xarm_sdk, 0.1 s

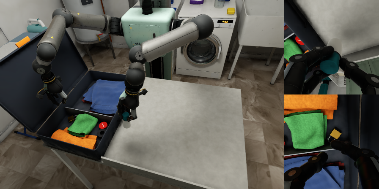R 640 -330 201, 0 -7 -100, -3 -100 7, 52, tips 0 -16 145, 23 8 146, 0 54 146, -23 49 146. L 648 62 204, 16 -27 -95, 57 81 -14, 28, tips 0 21 144, 23 -5 145, 0 -24 147, -23 -5 146. Base. Camera 1099 368 853, -65 -30 -70, -32 94 -10
right.set_servo_cartesian([639.6, -330.0, 200.8, 176.1, 0.0, -1.6])
right.set_gripper_position(351)
right.move_thumb(0.0, -16.1, 144.8)
right.move_index(23.0, 7.5, 146.4)
right.move_middle(0.0, 53.7, 146.1)
right.move_ring(-23.0, 49.5, 146.3)
left.set_servo_cartesian([648.4, 62.2, 203.9, -171.7, 16.3, 147.5])
left.set_gripper_position(187)
left.move_thumb(0.0, 21.5, 144.3)
left.move_index(23.0, -5.1, 145.1)
left.move_middle(0.0, -23.9, 146.6)
left.move_ring(-23.0, -5.4, 146.0)
base.move(0.0, 0.0, 0.0)

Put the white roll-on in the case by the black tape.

right.set_servo_cartesian([639.7, -330.0, 200.7, 176.2, 0.0, -1.6])
right.set_gripper_position(352)
right.move_thumb(0.0, -15.4, 145.0)
right.move_index(23.0, 7.4, 146.5)
right.move_middle(0.0, 54.1, 146.1)
right.move_ring(-23.0, 49.8, 146.6)
left.set_servo_cartesian([649.7, 30.5, 208.0, -171.6, 16.4, 147.6])
left.set_gripper_position(88)
left.move_thumb(0.0, 13.1, 141.4)
left.move_index(23.0, -5.2, 145.2)
left.move_middle(0.0, -15.1, 144.0)
left.move_ring(-23.0, -2.6, 144.9)
